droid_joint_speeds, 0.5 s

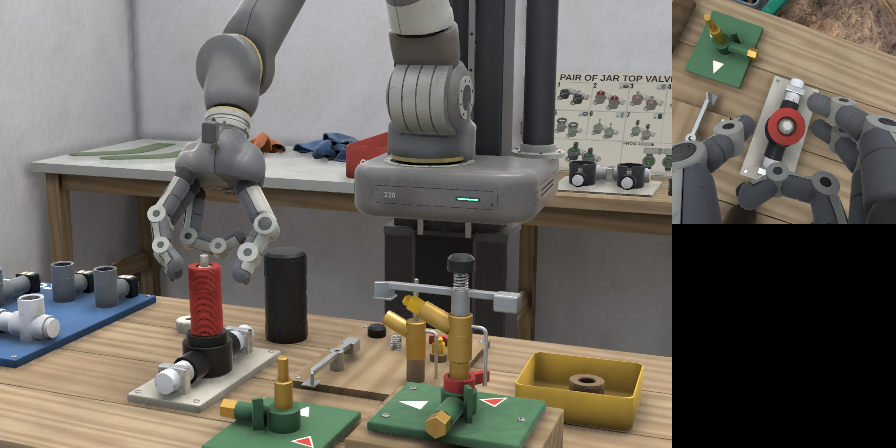R joints 5 17 -20 128 68 28 -21, 584 -133 147, 54 10 -83, 23 -97 3, 61, tips 0 -44 176, 30 32 178, 0 41 179, -30 -25 119. Torso joints 776. Camera 1680 459 456, -91 -35 -21, -36 93 -1

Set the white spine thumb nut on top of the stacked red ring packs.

[-0.09, -0.12, -0.11, -0.03, -0.40, 0.07, 0.38, 0.60, 0.000, 0.000, 0.000, 0.000, 0.000, 0.000, 0.000, -0.002, -0.002, 0.000, 0.000, 0.000, 0.000]
